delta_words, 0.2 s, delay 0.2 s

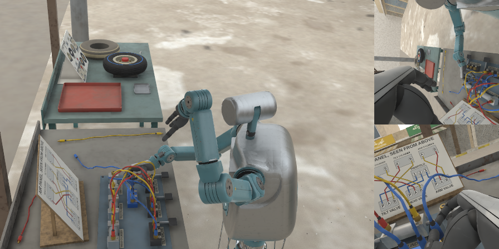R -172 1235 1607, -25 48 -84, -96 1 28, 2, tips 18 35 106, 19 58 108, 7 45 62. L -16 761 1300, -58 81 3, -13 -6 -99, 96, tips 15 12 123, 21 -106 124, 4 -106 125. Base. Camera 2153, 3 49 87, 100 -7 0

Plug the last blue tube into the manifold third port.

R close 2t501508496i501492496m500500500 L right 0 B500500500
